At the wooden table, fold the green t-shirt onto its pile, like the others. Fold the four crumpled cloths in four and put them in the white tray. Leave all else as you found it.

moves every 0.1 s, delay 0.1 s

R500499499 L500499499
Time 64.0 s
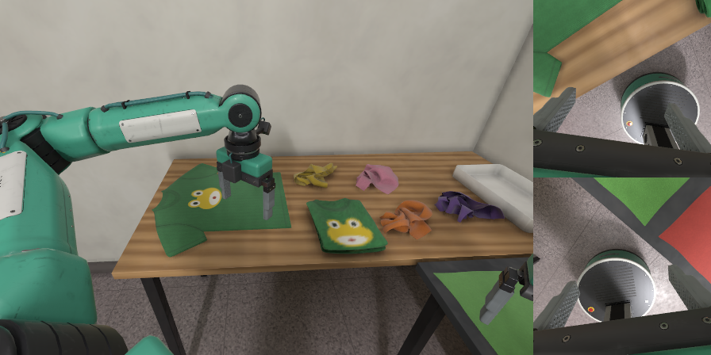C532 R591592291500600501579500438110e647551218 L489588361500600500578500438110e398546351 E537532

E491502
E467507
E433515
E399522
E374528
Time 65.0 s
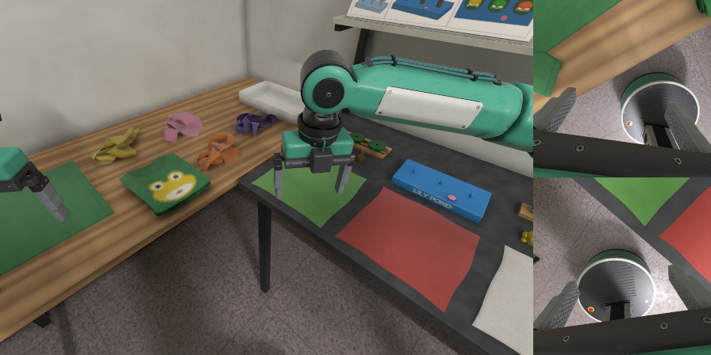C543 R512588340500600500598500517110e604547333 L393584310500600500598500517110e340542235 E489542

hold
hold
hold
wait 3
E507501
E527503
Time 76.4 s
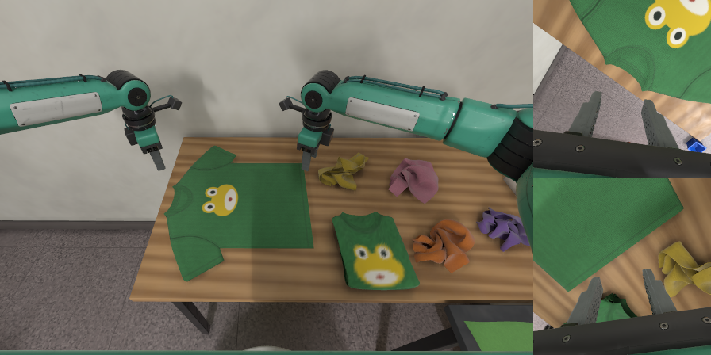C549 R531631378500600500541500591050e604569322 L427631379500600499538499407050e372553310 E500549

R499526515501485500500 L505526516501514500500e518514516
R500526513501490500496 L504526514501510500496
R501527512501493500500 L503527512501508500500
R500529511501493500500 L504529512501507500500
R500528511501493500500 L503528511501507500500
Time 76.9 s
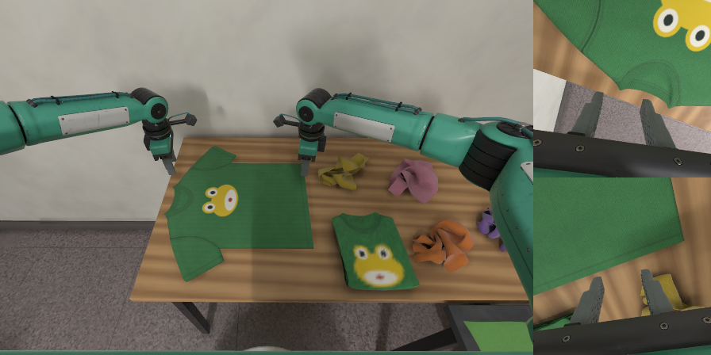C549 R531646386500600500519500598046e598576324 L429646388500600499516499401046e379561316 E500549

R500526510500493500496e484513503 L503526510501507500496e519515510
R501523508500493501500e486511502 L503522508500507501500
R501519507501493501500e487508503 L503518507500507501500
R501514504501493500500e490508501 L502514504501507500500
R500509502500494500500e491506501 L501509502501506500500
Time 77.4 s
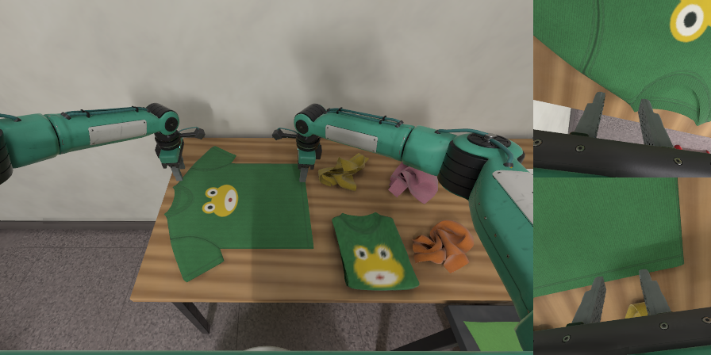C549 R531659391500600500506500600042e592581325 L430659393499600499503499400042e386568319 E500549

R500504500500496500500e494503501 L500503501501504500500
R501500500501498500497e496502501 L500500500500502500497
R501498500501500500497 L500498499500500500497
hold
R500499499500500500500
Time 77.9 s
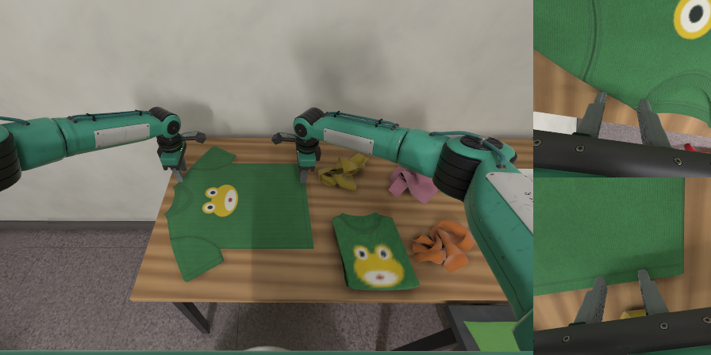C549 R531661392500600500502500600039e591582325 L431661393500600500499500400039e387568320 E500549

hold
hold
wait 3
R501498498 L501498498
hold
hold
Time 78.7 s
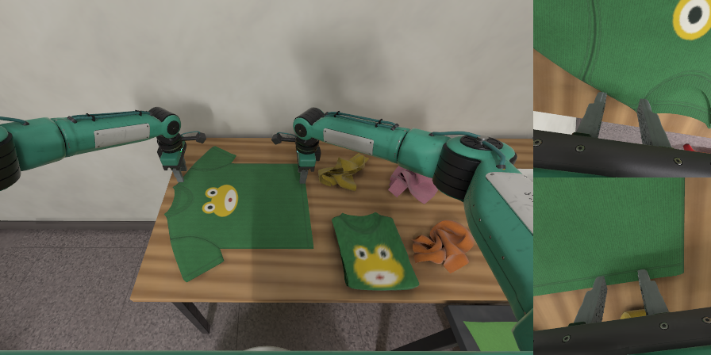C549 R531661392500600500501500600039e592582325 L431661393500600500499500400039e386568320 E500549

hold
R500502500 L502502499
R500505500 L504505499
R501508500 L505507498
R501508501 L504508498
R500507500 L503507499
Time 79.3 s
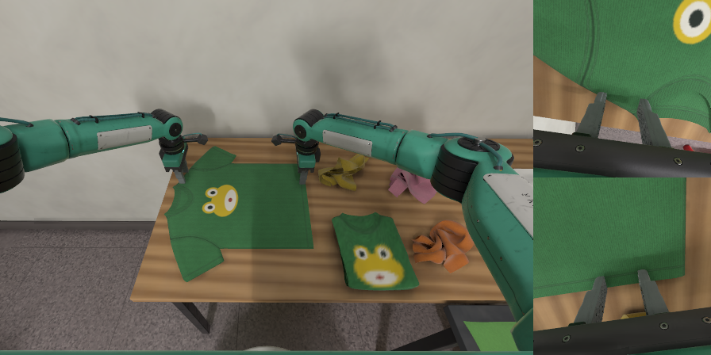C549 R531664392500600500501500600039e590584325 L432663393500600500499500400039e388570320 E500549

R500506499 L501506500
R500504499 L500504499
R500503499 L500503499
hold
hold
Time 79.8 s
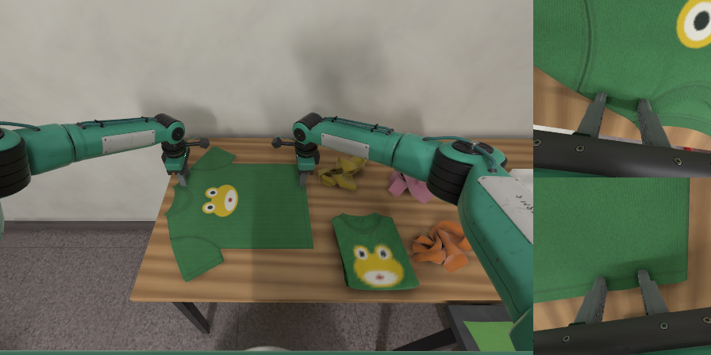C549 R531666393500600500501500600039e589585325 L432666393500600500499500400039e389572321 E500549

R501502499500500500495 L501501499500500500495
hold
hold
hold
R500502498500500500495 L500501499500500500495
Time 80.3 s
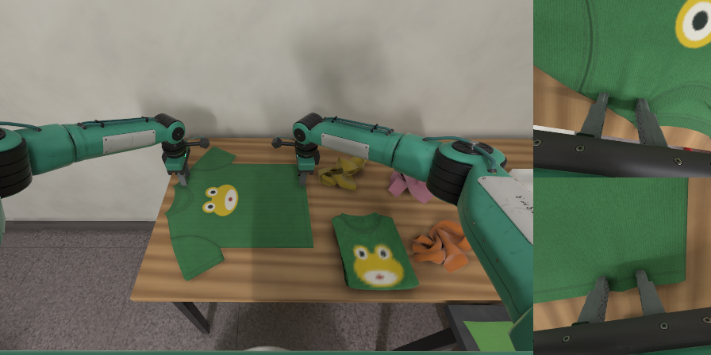C549 R531666393500600500501500600034e590585325 L432666394500600500499500400034e389572321 E500549

hold
hold
R501502499499500500495 L500500499500500500495
hold
hold
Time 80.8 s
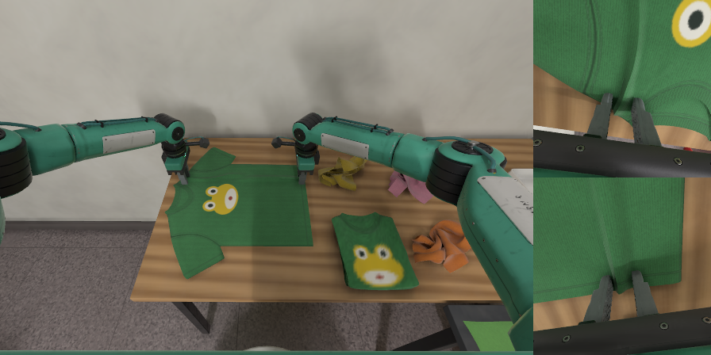C549 R531666393500600500501500600025e589585325 L432666394500600500499500400024e389572321 E500549

hold
R501502498500500500495 L500501499500500501495
hold
hold
hold
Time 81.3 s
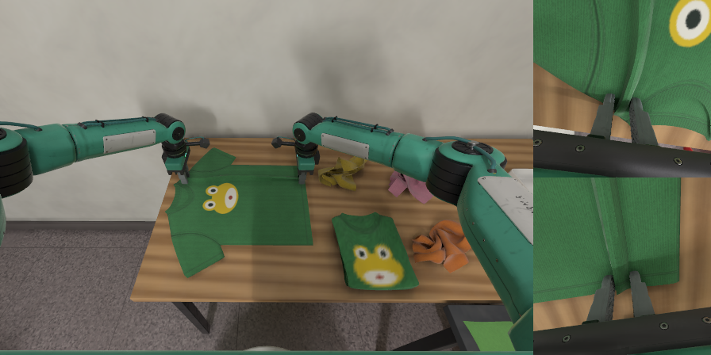C549 R531666393500600500501500600020e589585325 L432666394500600500499500400020e389572321 E500549

R500502499500500500494 L500500499501500500494
hold
L500501499500500500500
hold
R501502498500500500496 L501501499500500500496
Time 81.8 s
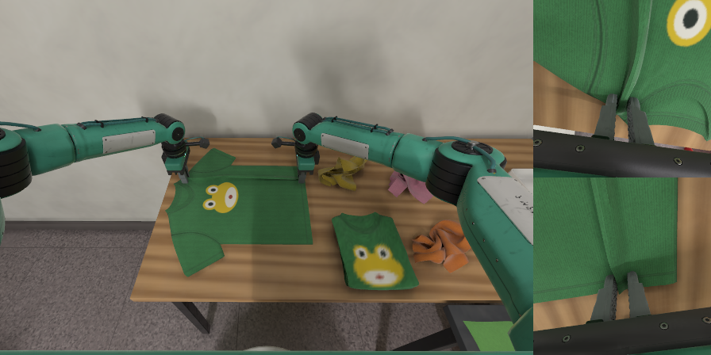C549 R531666393500600500502500600014e589585325 L432666394500600500499500400014e389572321 E500549

hold
hold
hold
R500502499500500500497 L500501498500500500497
R500502499500500500497
L500501499
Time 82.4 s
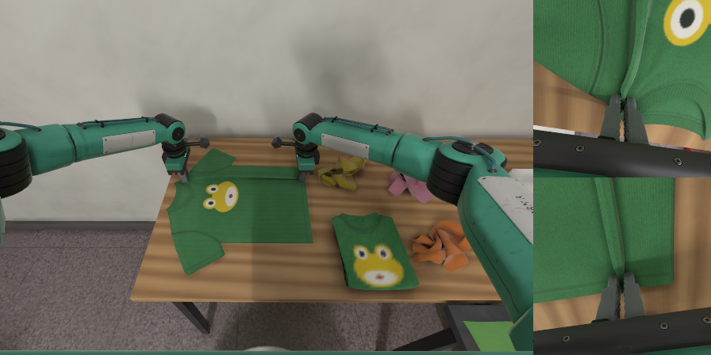C549 R531666393500600500502500600006e589585325 L432666393500600500499500400005e388572321 E500549

hold
R501502498500500500495 L500501499500500500495
hold
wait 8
R501499498 L500498499
R501495498 L500494498
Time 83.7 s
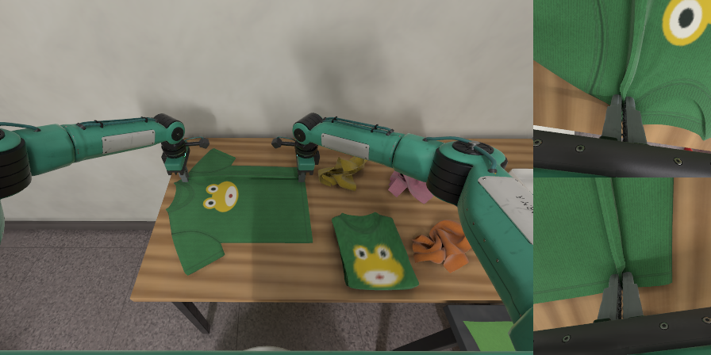C549 R531666393500600500502500600004e590585325 L432666393500600500499500400003e388572321 E500549

R501489498 L500488498
R501484498 L501483498
R501480498 L501479498
R501479498 L500478498
R501477499501500500500 L500476499501500500500e498487501
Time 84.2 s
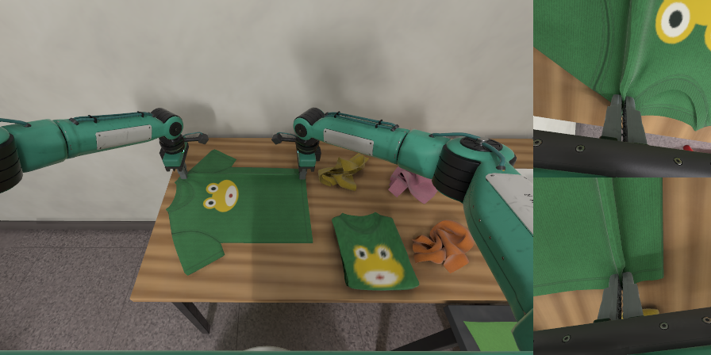C549 R531659392500600500502500600004e592581325 L432659393500600500499500400003e385568319 E500549

R501474499502500500500e505486502 L501474500502500500500
R502469500503500500500e506483502 L501469501503500500500
R503465501503500500500e507482501 L501465500503500500500
R502463501503499500500e506483501 L502462501503500500500
R502460502503500500500e505482501 L502460502503500500500
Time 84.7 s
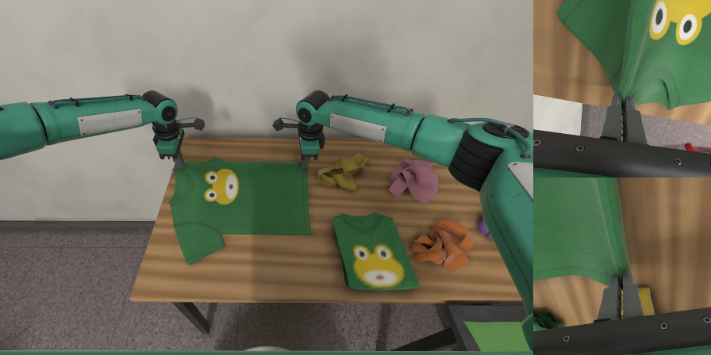C549 R532644393500600504502496600004e597572325 L433644393500600505499505400003e381558317 E500549

R503459503503500500500e504482501 L502459503503500500500
R503459502503500500500e505481500 L502458503503500500500
R502459502504500500500e503481501 L502458503503500501500
R502459503504500500500e503480500 L502459503503500501500
R502462503503500500500 L502462504503500500500
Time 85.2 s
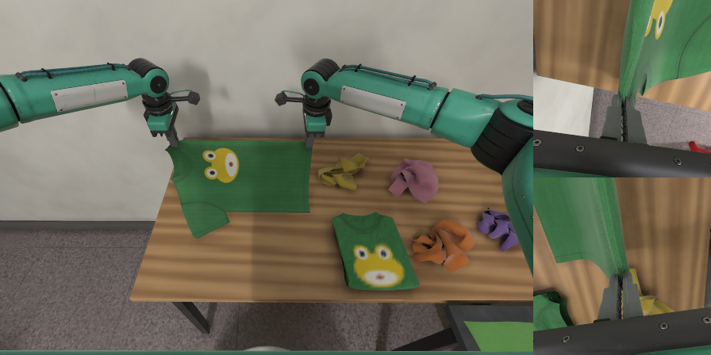C549 R533623394500599511502489599004e601561325 L433622395500599510499510401003e379548315 E500549

R502465503503500500500 L502465504503500500500
R502467504503500500500 L502467504504500500500
R502468505504500500500 L502468505504500500500
R502468506504500500500 L502468506504500500500
R503467507505500500500 L502467508504500500500e505487501
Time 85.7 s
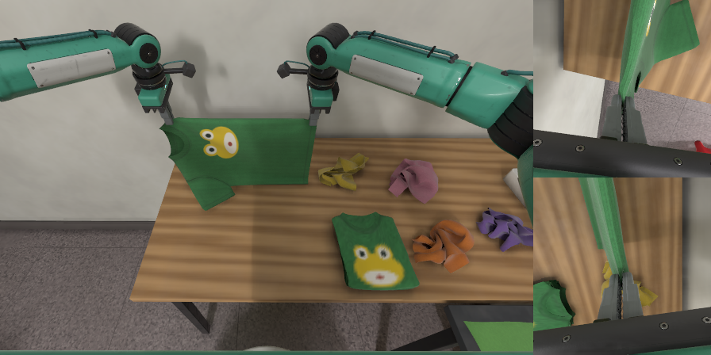C549 R534605397500599516502484599004e602554324 L434605398500599517499517401003e379541314 E500549

R503467509505500500500 L502467509505500500500e506487502
R502468509505500500500 L502467509505500500500e507488503
R502469509504500500500 L502468509505500500500e507490503
R502470509504500499500 L502469509504500500500e508489503
R502472509504500499500 L502472509504500500500
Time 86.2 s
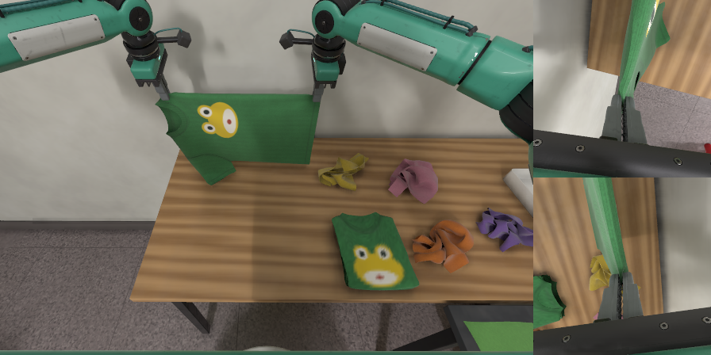C549 R535589402500597524502476597004e601546324 L435589403500597524498524403003e381535314 E500549

R501475509505500500500 L502475508505500500500
R501479507505500500500 L501479507505499500500
R502482506505500500500 L501482505505499500500
R502486504505500500500 L501486503504500501500
R501491502504500500500 L501491502504500501500
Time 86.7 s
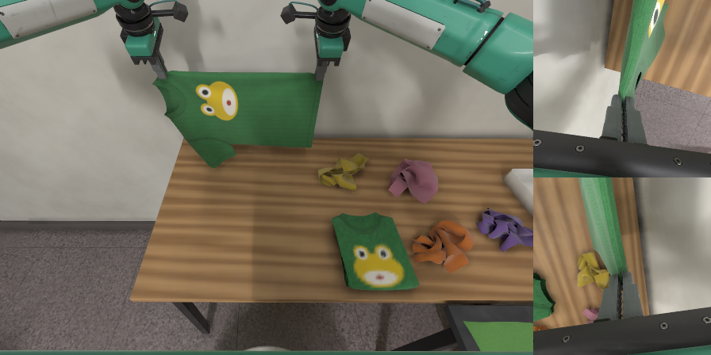C549 R535578406501595532501468595003e600542324 L436578407500595532499532405003e382531313 E500549

hold
hold
hold
hold
hold
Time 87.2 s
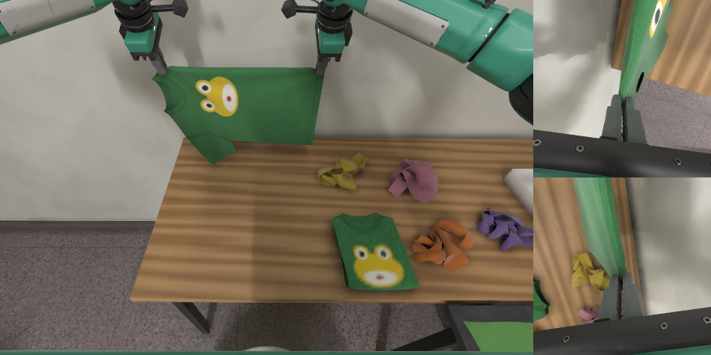C549 R535577407501594534501466594003e600542324 L436577408500594534499534406003e381531313 E500549

R501499498
hold
hold
hold
hold
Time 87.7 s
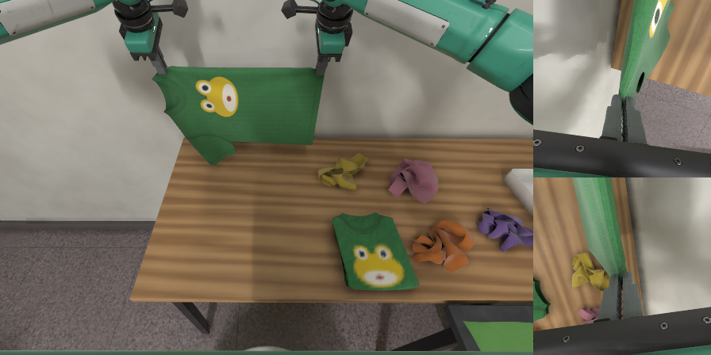C549 R535577407501594534501466594003e601542324 L436577408500594534499534406003e381531313 E500549

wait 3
R501501496 L500500496
R501503493 L500502493
R501506489e505502498 L500505490
R500508487e508502496 L501508487
R500511484 L501511484
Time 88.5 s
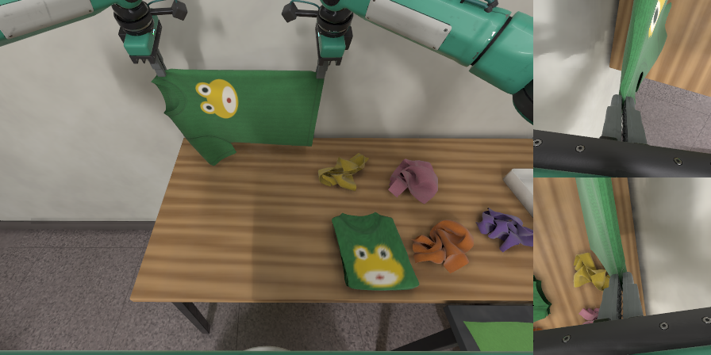C549 R535579404501594534501466594003e603542322 L436578405500594534499534406003e379532312 E500549

R501513483 L501512482
R501514481501500500500 L501515481501500499500e490504493
R501516480502500500500 L500517480502500500500
R500520477503500500500 L500520477502501500500
R500523474 L500523474502500500500
